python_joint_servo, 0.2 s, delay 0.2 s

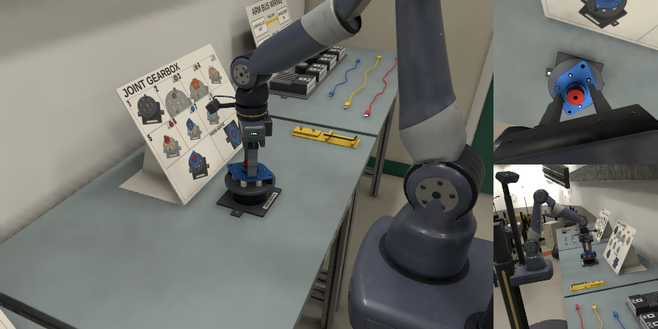R joints 9 27 98 0 55 -40, 455 -59 94, 1 0 -100, 52 -85 0, 51. Torso joints 489. Base. Camera 114 700 584, 36 -78 -51, -91 -42 0
arm.servo_j([0.149, 0.467, 1.707, 0.002, 0.959, -0.698])
arm.gripper.move(0.051)
torso.move(0.489)
base.move(0.000, 0.000, 0.000)

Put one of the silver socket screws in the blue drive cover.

arm.servo_j([0.149, 0.460, 1.702, 0.002, 0.970, -0.698])
arm.gripper.move(0.056)
